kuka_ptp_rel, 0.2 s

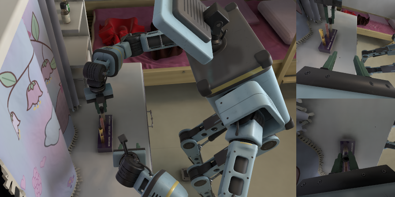R joints 104 13 -67 80 -107 102 141, 559 -37 850, -3 8 -100, -98 -18 1, 18. L joints 81 63 -52 111 -60 65 -61, 458 191 882, -5 -82 -58, -100 5 0, 52. Torso joints 341. Base. Camera 483 800 1805, -10 -67 -73, -99 13 2

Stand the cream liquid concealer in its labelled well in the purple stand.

R: PTP_REL {A1 0.71, A2 -1.49, A3 -1.13, A4 -1.36, A5 -0.62, A6 1.05, A7 0.36}
R: GRIP(8.4)
